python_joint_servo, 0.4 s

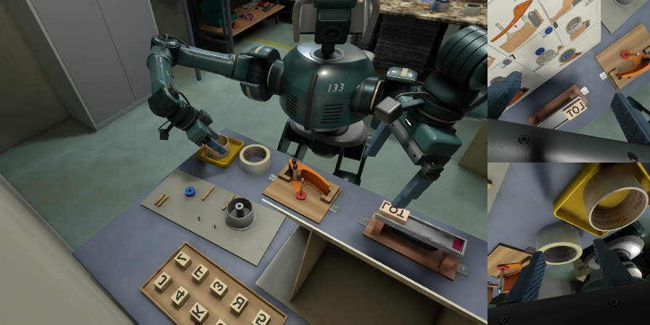R joints 127 53 -118 103 -36 92 85, 357 -199 954, -42 35 -84, -65 -76 0, 59. L joints 130 46 -92 79 119 -106 -15, 462 244 1128, 14 -22 -96, -84 -55 0, 110. Torso joints 244. Base. Camera 869 229 1513, -59 -40 -70, -49 87 -7
right.servo_j([2.209, 0.934, -2.051, 1.800, -0.633, 1.602, 1.475])
right.gripper.move(0.059)
left.servo_j([2.272, 0.804, -1.603, 1.385, 2.084, -1.854, -0.262])
left.gripper.move(0.110)
torso.move(0.244)
base.move(0.000, 0.000, 0.000)

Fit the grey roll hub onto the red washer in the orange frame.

right.servo_j([2.149, 0.674, -1.991, 1.652, -0.740, 1.605, 1.319])
right.gripper.move(0.032)
